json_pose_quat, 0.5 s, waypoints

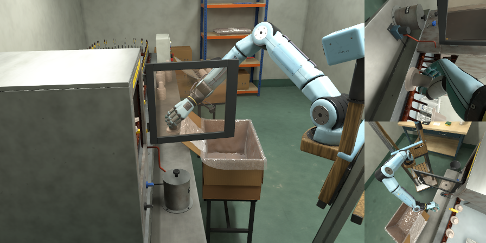R 889 65 970, 65 31 -69, -42 91 0, 24, tips 15 26 124, 21 67 126, 4 62 125, -12 60 122, -27 61 109. Camera -39 1036 1574, 61 -68 -41, -75 -66 -2
{"arm": {"position": [0.889, 0.065, 0.970], "rotation": [0.384, -0.197, 0.898, 0.087], "gripper": 0.024, "thumb": [0.015, 0.026, 0.124], "index": [0.021, 0.067, 0.126], "middle": [0.004, 0.062, 0.125], "ring": [-0.012, 0.060, 0.122], "little": [-0.027, 0.061, 0.109]}}

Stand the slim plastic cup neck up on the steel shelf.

{"arm": {"position": [0.895, 0.057, 0.839], "rotation": [0.386, -0.200, 0.896, 0.087], "gripper": 0.009, "thumb": [0.017, 0.038, 0.121], "index": [0.021, 0.057, 0.123], "middle": [0.004, 0.061, 0.124], "little": [-0.027, 0.062, 0.109]}}
